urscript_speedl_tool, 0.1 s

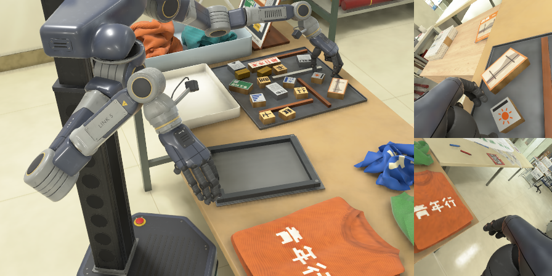R -54 797 911, 0 100 0, 72 0 -69, 96, tips 15 -12 123, 21 106 124, 4 106 125, -13 107 122, -28 104 102. L 389 1031 1770, 0 100 0, -89 0 46, 53, tips 15 -13 124, 24 -81 125, 7 -81 125, -10 -40 66, -21 -39 60. Base. Camera 1063, -2 60 80, 100 4 0

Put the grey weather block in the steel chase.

speedl(in_tool([0.000, 0.000, 0.000, 0.00, 0.00, 0.00]), a=5) # right
rq_move(0) # right
set_thumb([0.000, 0.000, 0.000]) # right
set_index([0.000, 0.000, 0.000]) # right
set_middle([0.000, 0.000, 0.000]) # right
set_ring([0.000, 0.000, 0.000]) # right
set_little([0.000, 0.000, 0.000]) # right
speedl(in_tool([-0.004, 0.005, -0.102, 0.00, 0.00, 0.00]), a=5) # left
rq_move(112) # left
set_thumb([0.000, 0.000, 0.000]) # left
set_index([0.000, 0.000, 0.000]) # left
set_middle([0.000, 0.000, 0.000]) # left
set_ring([0.000, 0.000, 0.000]) # left
set_little([0.000, 0.000, 0.000]) # left
set_base([0.000, 0.000, 0.00])
